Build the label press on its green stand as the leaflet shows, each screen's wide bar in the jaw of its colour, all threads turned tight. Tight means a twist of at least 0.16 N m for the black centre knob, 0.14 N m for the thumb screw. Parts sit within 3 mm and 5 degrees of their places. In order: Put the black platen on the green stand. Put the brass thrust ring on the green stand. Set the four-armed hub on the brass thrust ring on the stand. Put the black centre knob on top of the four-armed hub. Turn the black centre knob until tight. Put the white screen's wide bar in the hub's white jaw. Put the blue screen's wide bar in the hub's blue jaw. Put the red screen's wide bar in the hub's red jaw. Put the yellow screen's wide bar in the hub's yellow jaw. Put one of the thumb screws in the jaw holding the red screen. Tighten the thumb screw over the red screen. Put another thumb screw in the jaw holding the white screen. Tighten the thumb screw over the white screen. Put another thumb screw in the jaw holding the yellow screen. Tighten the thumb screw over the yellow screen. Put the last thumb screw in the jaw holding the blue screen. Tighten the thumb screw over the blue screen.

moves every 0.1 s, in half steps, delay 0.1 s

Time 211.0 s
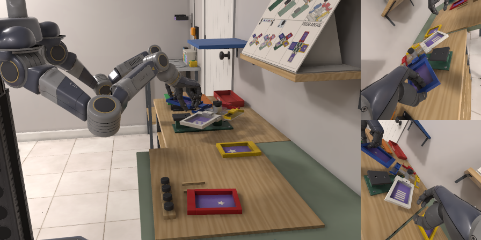C518 R506588568523597511577475558027t515526624i524568625m506568626r490541566l479540559e442572480 L489602665504600496419505558007t514466625i524444625m507443625r490457556l478458551e404586661

R486498415512528480500
R484500417510528481500
R484502417510526481500 L498498498502500498500
R486502417509526479500e420556473
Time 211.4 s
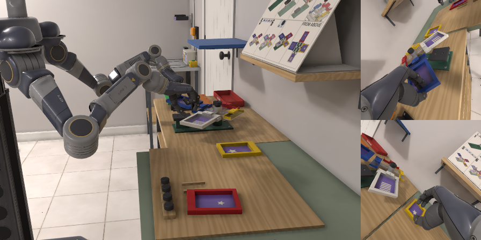C518 R504587550540591512582459539027t515526624i524568625m506568626r490540566l479540559e426584470 L490602665504600497419505558007t515466625i524443626m507443625r490457556l478458551e404586661

R486504419509528479500e417556484
R486506419510528481500
R488508421510528481500
R488508431508524483500
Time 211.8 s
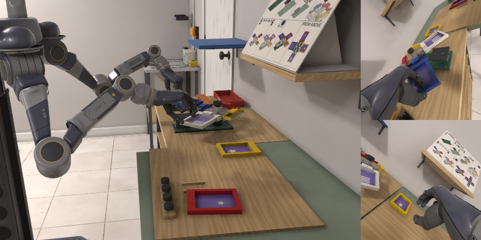C518 R502588532556583509581444518027t515526624i524568625m506568626r490540566l479540559e407597469 L489602665505600497419505558007t515466625i524443626m507443625r490457556l478458551e403586661

R489510443506520485500
R493508459505514489500
R495506474503510494500
R496502486e488504503
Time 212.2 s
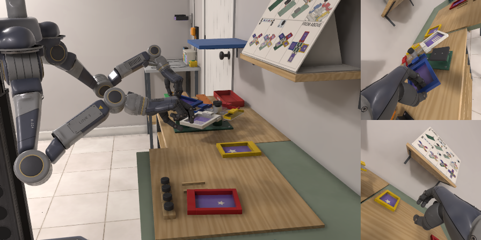C518 R501590523563577506577437506027t515526624i524568625m506568626r490540566l479540559e394604474 L489602665505600497419505558007t515466625i524443626m507443625r490457556l478458551e403586661

Re499496494
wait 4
R498500500
hold
R498500500
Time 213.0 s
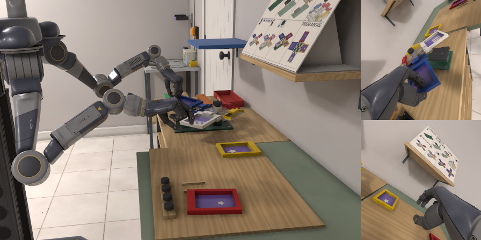C518 R501590522563577505577436506027t515526624i524568625m506568626r490540566l479540559e394604474 L489602665505600497419505558007t515466625i524443626m507443625r490457556l478458551e403586661

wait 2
L506498497498500502500
L511500495496502502500
L515502492496502502500
L517504490
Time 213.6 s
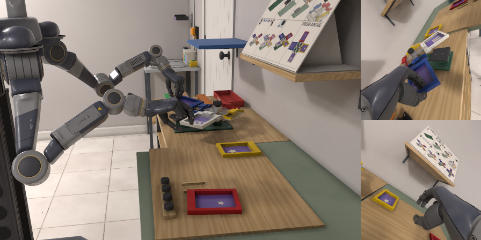C518 R501590522563577505577437506027t515526624i524568625m506568626r490540566l479540559e394604474 L491603664503600495419505559007t515466625i524443626m507443625r490457556l478458551e406584661

L513506490
L507512493
L502516496
L498518498
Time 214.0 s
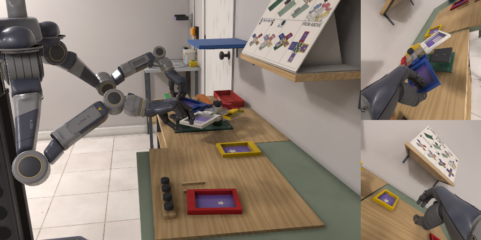C518 R501590522563577505577437506027t515526624i524568625m506568626r490540566l479540559e394604474 L494605663502600495419505559007t515466625i524444626m507443625r490457556l478458551e407584660

L496516500
L496510500
L498504500
hold
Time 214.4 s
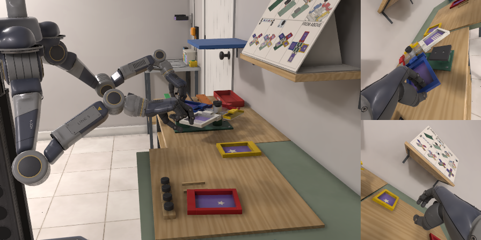C518 R501590522563577505577437506027t515526624i524568625m506568626r490540566l479540559e394604474 L494608663503600495419505559007t515466625i524444626m507444625r490457556l478458551e406586659

hold
hold
L500498498
L503498494
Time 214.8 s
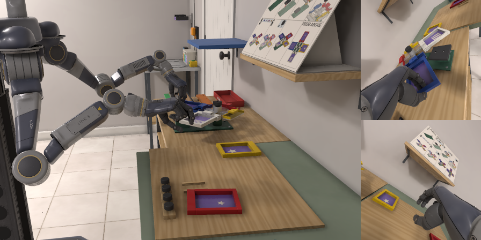C518 R501590522563577505577437506027t515526624i524568625m506568626r490540566l479540559e394604474 L494608663503600495419505559007t515466625i524444625m507444625r490457556l478458551e406585659

L507498491
L507498491m499507497
L507498493
L507498493
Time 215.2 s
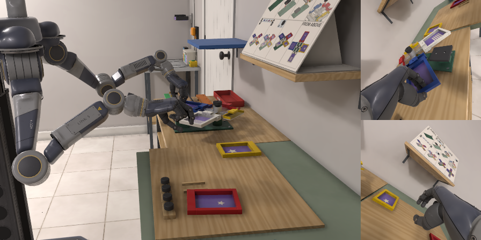C518 R501590522563577505577437506027t515526624i524568625m506568626r490540566l479540559e394604474 L496608661503600495419505559007t515466625i524444625m506444625r490457556l478458551e408585659

L507498493
L507498491
L507498491
L507498491
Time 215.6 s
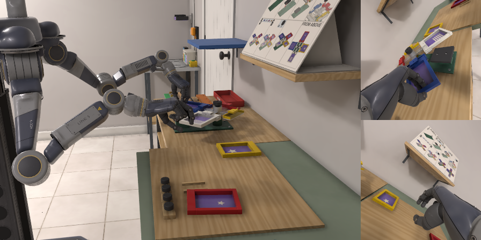C518 R501590522563577505577436506027t515526624i524568625m506568626r490540566l479540559e394604474 L498608660503600495419505559007t515466625i524444625m506444625r490457556l478458551e409584658

L507498493
L505498493
L498498498
Li499504498m500505498
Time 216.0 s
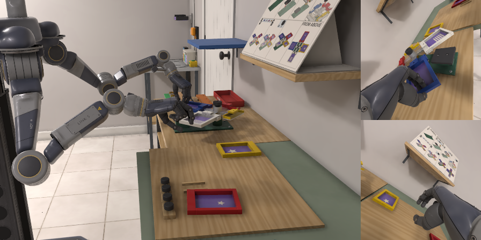C518 R501590522563577505577436506027t515526624i524568625m506568626r490540566l479540559e394604474 L499608659502600495419505559007t514468625i524445625m506445624r490457556l478458551e410584658

hold
hold
hold
hold
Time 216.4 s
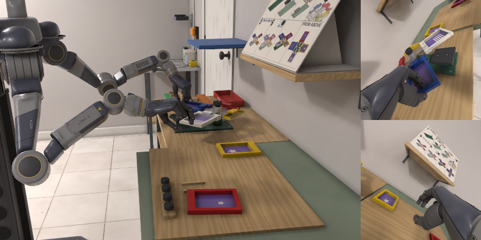C518 R501590522563577505577437506027t515526624i524568625m506568626r490540566l479540559e394604474 L499608659503600495419505559008t514467625i524445625m507445625r490457556l478458551e409584658

hold
hold
hold
hold
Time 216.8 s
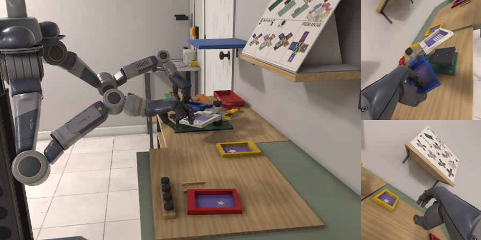C518 R501590522563577505577436506027t515526624i524568625m506568626r490540566l479540559e394604474 L499608659503600495419505559008t514467625i524445625m507445625r490457556l478458551e409584658

hold
hold
hold
hold
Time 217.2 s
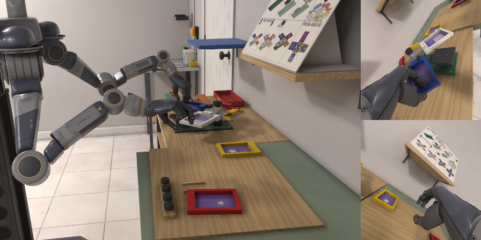C518 R501590522563577505577436506027t515526624i524568625m506568626r490540566l479540559e394604474 L499608659503600495419505559008t514467625i524445625m507445625r490457556l478458551e409584658

hold
L495498493500498500500
L488498485500492500500
L483498474500484500500
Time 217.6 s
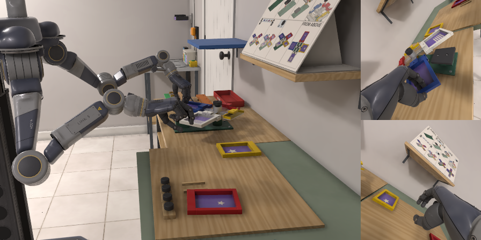C518 R501590522563577505577437506027t515526624i524568625m506568626r490540566l479540559e394604474 L498608658503600495419505558008t514467625i524445625m507445625r490457556l478458551e408586657

L477498462500476500500
L474498451500470500500
L473498445500466500500
L477498440498466500500
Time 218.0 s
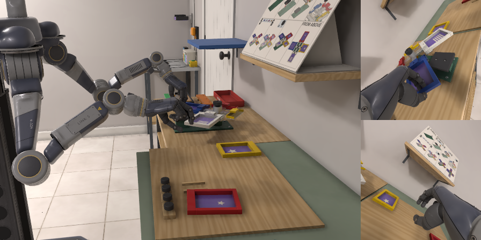C518 R501590522563577505577436506027t515526624i524568625m506568626r490540566l479540559e394604474 L493608650504600496409505541008t514467625i524445625m507445625r490457556l478458551e401595652

L481500440498466500500
L484500437500466500500
L488498437500464500500
L492498436500464500500
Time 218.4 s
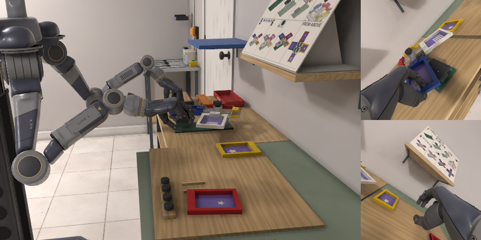C518 R501590522563577505577436506027t515526624i524568625m506568626r490540566l479540559e394604474 L489608637505600496402505517008t515467625i524445625m507445625r490457556l478458551e397602644

L494498438500466500500
L498498438500466500500
L502500437500464500500
L509500439502464500500
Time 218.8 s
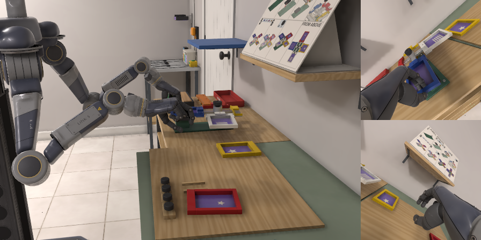C518 R501590522563577505577437506027t515526624i524568625m506568626r490540566l479540559e394604474 L489608624505600497401505491008t515467625i524445625m507445625r490457556l478458551e399604638

L511498440502466500500t501484495
L515498442500466500500
L519500443500464500500
L522498445500464500500
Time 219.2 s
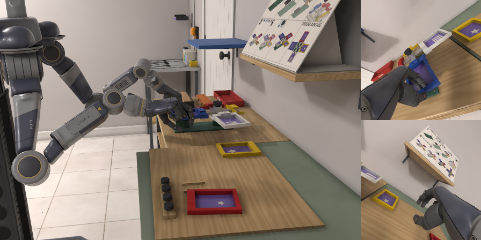C518 R501590522563577505577436506027t515526624i524568625m506568626r490540566l479540559e394604474 L492608611505600499406505465007t514467625i524444625m507445625r490457556l478458551e407601631

L526498446500466500500e550470468
L528498450500466500500e550466466
L530498452500466498500
L535498453500466498500
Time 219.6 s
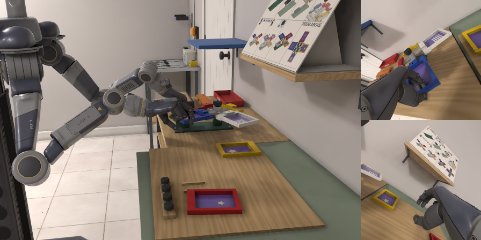C518 R501590522563577505577437506027t515526624i524568625m506568626r490540566l479540559e394604474 L498608600505600501419505442007t514467625i524444625m507444625r490457556l478458551e417594623

L537498455500466500500
L536498461500468500500
L532500468500474500500
L524498479500482498500
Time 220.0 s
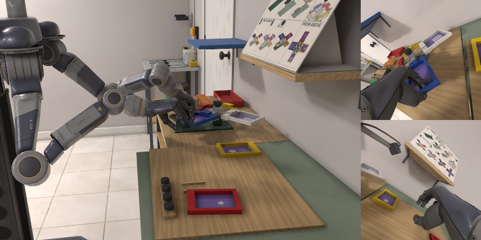C518 R501590522563577505577437505027t515526624i524568625m506568626r490540566l479540559e394604474 L506608590505600503435505424007t514467625i524444625m507444625r490457556l478458551e426584611

L513498488500488498500
L503498496
hold
hold
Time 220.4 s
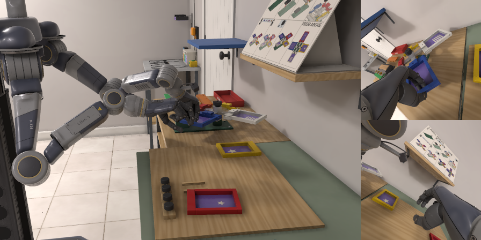C518 R501590522563577505577437506027t515526624i524568625m506568626r490540566l479540559e394604474 L509608588505600503441506419007t514466625i524444625m507444625r490457556l478458551e428581608

hold
hold
L498500504
L499500506
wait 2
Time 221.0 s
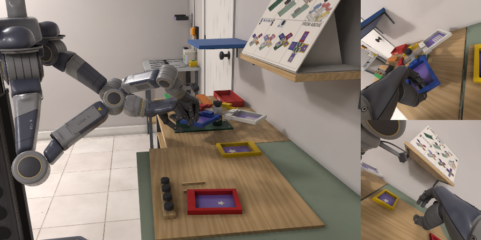C518 R501590522563577505577436505027t515526624i524568625m506568626r490540566l479540559e394604474 L509608588505600503441506419007t514466625i524444625m507444625r490457556l478458551e428582608

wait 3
L498498504
L501498506500498500500
L501498508
L503498508t501485495i499504498m499505497
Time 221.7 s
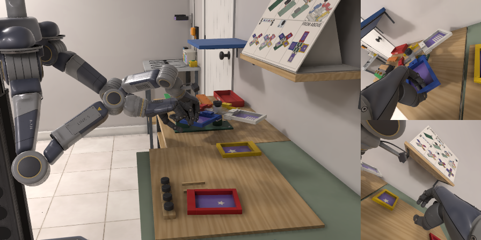C518 R501590522563577505577436505027t515526624i524568625m506568626r490540566l479540559e394604474 L509608588505600503442505419007t514467625i524445625m507445625r490457556l478458551e428581608

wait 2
Lt502484495i500503499m500504498
hold
Li500502500
L501498508500498500500
L501498510
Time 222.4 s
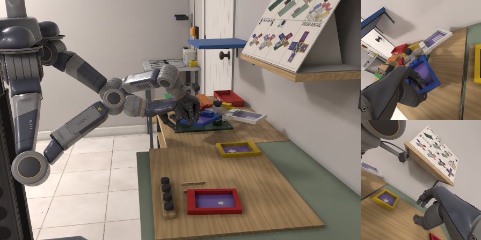C518 R501590522563577505577436505027t515526624i524568625m506568626r490540566l479540559e394604474 L509608588505600503442505419008t514468625i524445625m506445624r490457556l478458551e428581608

L503498512
L504498514
Lm499503499
L503498512
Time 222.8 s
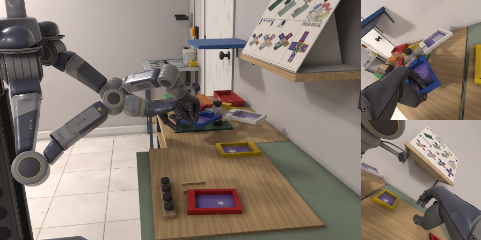C518 R501590522563577505577436505027t515526624i524568625m506568626r490540566l479540559e394604474 L509608589505600503442505419008t514469625i524446625m506446624r490457556l478458551e428581608

Lt502482495
Lm500501500
hold
L503498512
L504498514m500501499
L506498515500496498500
L506498517t503480495i499503499m500502499
Lt502480494m500503499
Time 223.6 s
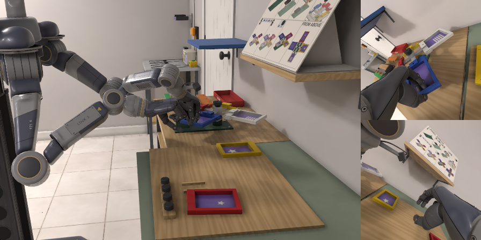C518 R501590522563577505577436505027t515526624i524568625m506568626r490540566l479540559e394604474 L510608589505600502443504418009t514471626i523447624m506447624r490457556l478458551e429581608

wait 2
Lm500501499
Lt502483496
Lt501494499m500500499
Lt500501500i500499500m500499500
Lt500501500i500497500m500497501
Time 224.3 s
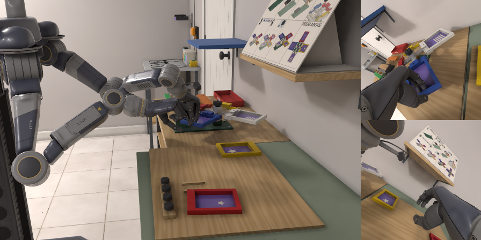C518 R501590522563577505577436506027t515526624i524568625m506568626r490540566l479540559e394604474 L510608590505600502443505418013t514476626i523449624m506449622r490457556l478458551e429581608

Lt500500499i500496500m500496501
Lt500499499i500495501m500495501
Lt501501498i501487501m500486501r500502503l501502503
Lt502499498i501487502r500501503l501503505
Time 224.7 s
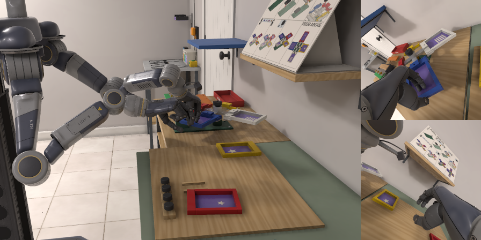C518 R501590522563577505577436506027t515526624i524568625m506568626r490540566l479540559e394604474 L511608591505600503443505418024t514481626i523442624m506441624r490457556l478458551e429581609

Lt502497498i501489501m500490501r500502507l500501503
Lt501495498r500500504l500501505
Lt501494499m501498501r500500502
Lt501494499r500500502l501501504
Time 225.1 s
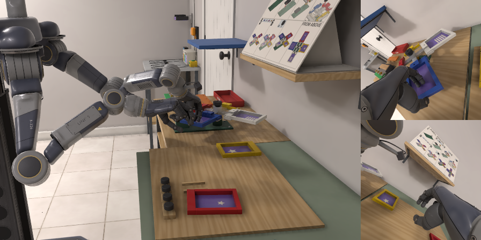C518 R501590522563577505577436506027t515526624i524568625m506568626r490540566l479540559e394604474 L511608591505600503443505418034t515480624i524431625m506432625r490459562l478461557e429580609

L498496502t501494499l501500502
L498494502t500494499r500500502
L498488502t500493500r500500502
L498478504
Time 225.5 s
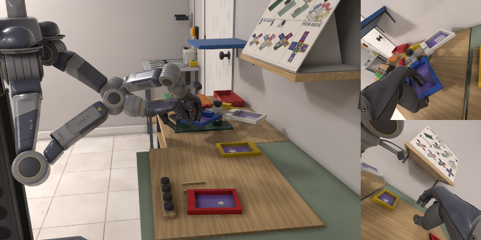C518 R501590522563577505577436505027t515526624i524568625m506568626r490540566l479540559e394604474 L511607590505600503443505418033t515479624i524431625m507431625r490459565l479461559e429580608

L498468504t500493500
L498458504502500498500t500493499r500501501
L497452504502502496500t500497500i500501500m500501500
L495454505499504490500t500497499i499503499m500503499r500501500
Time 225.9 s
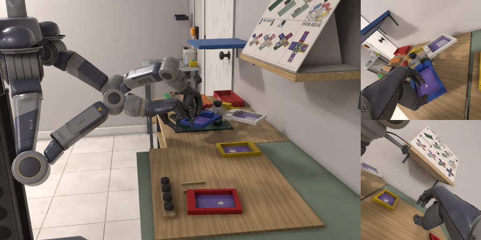C518 R501590522563577505577437506027t515526624i524568625m506568626r490540566l479540559e394604474 L511599591507600503443507418026t515473624i524431625m507431625r490460566l479461559e430578609

L493462505498506484500t500502501i499500500m500501500
L491476507499510476500i500500501
L491486511500512470500i500499501
L491492511500512468500e467546540
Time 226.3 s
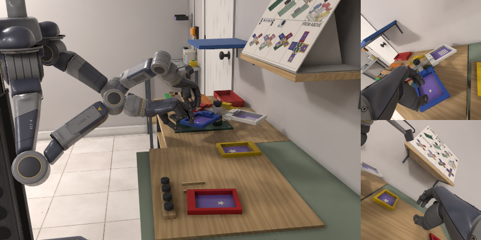C518 R501590522563577505577437506027t515526624i524568625m506568626r490540566l479540559e394604474 L510593592524597502439516422027t515474625i524432626m507432625r490460566l479461559e426584614

L491494511498512468500
L491494511498512468500
L491494509498512468500
L489494509500514468500
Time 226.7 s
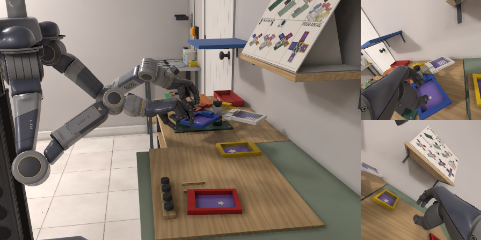C518 R501590522563577505577437506027t515526624i524568625m506568626r490540566l479540559e394604474 L510592594546589498438531428028t515475625i523432626m507432625r490460566l479461559e418594622

L491496511500514468500
L491496511498512470500
L493496509499510474500
L495496507500506482500
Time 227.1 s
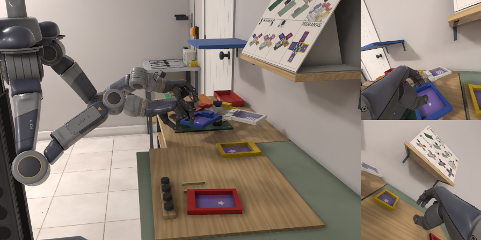C518 R501590522563577505577437506027t515526624i524568625m506568626r490540566l479540559e394604474 L509590596564576492440544433028t515475625i523432626m507432625r490460566l479461559e407602626

L495498505499504488500
hold
hold
hold
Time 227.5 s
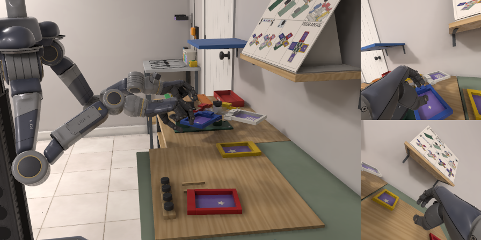C518 R501590522563577505577437506027t515526624i524568625m506568626r490540566l479540559e394604474 L509590596568573491441547434028t515475625i523432626m507432625r490460566l479461559e404604627

B501500500
B508497500
B521492499
B534486499
B542484498
